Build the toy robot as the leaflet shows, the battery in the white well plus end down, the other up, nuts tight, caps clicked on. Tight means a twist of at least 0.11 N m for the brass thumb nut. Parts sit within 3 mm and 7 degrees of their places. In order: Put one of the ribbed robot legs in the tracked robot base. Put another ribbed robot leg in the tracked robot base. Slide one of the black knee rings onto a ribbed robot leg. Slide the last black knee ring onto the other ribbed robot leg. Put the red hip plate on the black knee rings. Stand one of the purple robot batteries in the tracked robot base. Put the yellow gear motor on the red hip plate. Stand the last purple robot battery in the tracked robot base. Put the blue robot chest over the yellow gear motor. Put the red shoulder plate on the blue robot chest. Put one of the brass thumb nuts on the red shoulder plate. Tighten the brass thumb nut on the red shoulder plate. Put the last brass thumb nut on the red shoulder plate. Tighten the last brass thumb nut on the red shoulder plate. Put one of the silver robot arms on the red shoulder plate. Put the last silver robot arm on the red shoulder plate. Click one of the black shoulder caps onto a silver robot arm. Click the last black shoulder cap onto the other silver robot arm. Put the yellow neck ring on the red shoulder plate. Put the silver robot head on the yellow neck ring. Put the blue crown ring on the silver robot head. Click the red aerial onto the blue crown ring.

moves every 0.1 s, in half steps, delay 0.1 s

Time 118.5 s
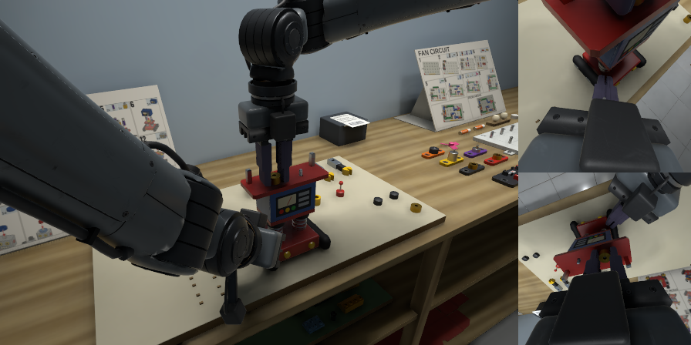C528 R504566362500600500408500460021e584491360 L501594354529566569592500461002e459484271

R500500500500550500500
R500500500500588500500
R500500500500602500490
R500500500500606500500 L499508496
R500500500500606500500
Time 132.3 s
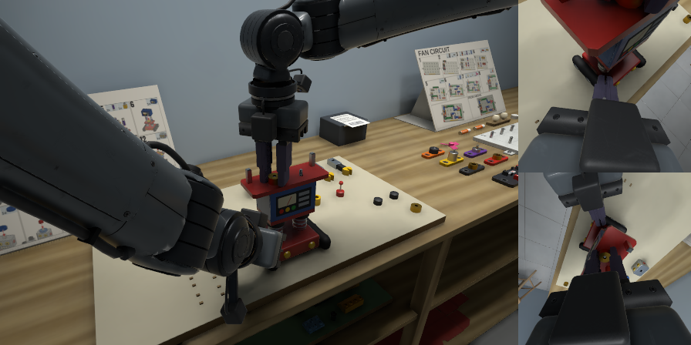C528 R504566363500600501414500550021e588493350 L501594354530566569592500461002e459484271

R499500498498600501510
R499500498498560501506
R499500498498508501500
R499500498500456500500
R499500498500416500500
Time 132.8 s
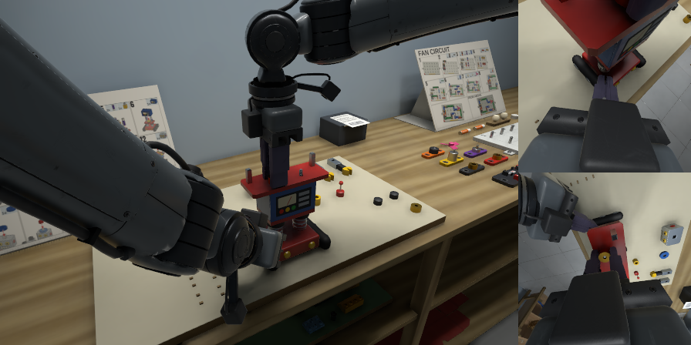C528 R504566363500600500459500591021e590493346 L501594354530566569592500461002e459484271

R501500502500398500500
R501500502500396500500
R500500500499396498500e486498522
R499500498499398498500
R500500497500398500500
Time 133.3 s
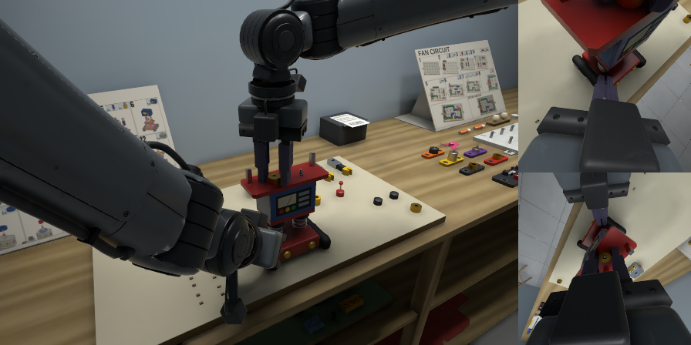C528 R504566363500600501402500522027e587492353 L501594354530566569592500461002e459484271

R501500502500404500487
R501500502499444498500
R499500498497496500500
R500502497498548501500
R502502499500588500500
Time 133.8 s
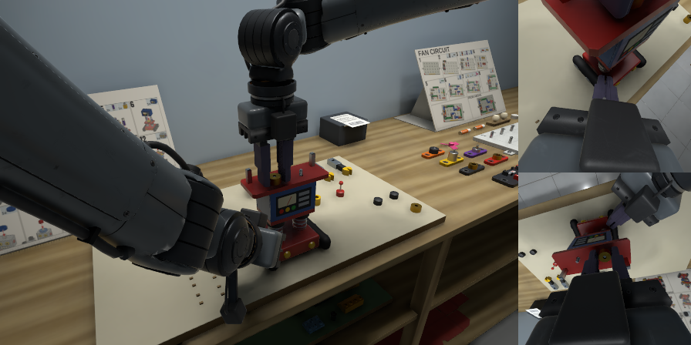C528 R504566363500600500408500461022e584491359 L501594354530566569592500461002e459484271

R500502497500604500500
R500502497500606500500
R500502497500606500490
R499502498498608501500
R499502498498608501500
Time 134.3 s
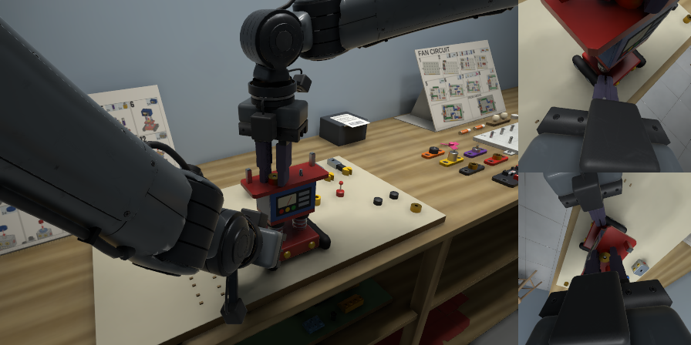C528 R504566363500600501414500550021e589493350 L501594354530566569592500461002e459484271

R499502498500598500510
R499502498500558500506
R499502498498508501500
R499502498498454501500
R500500500500414500500
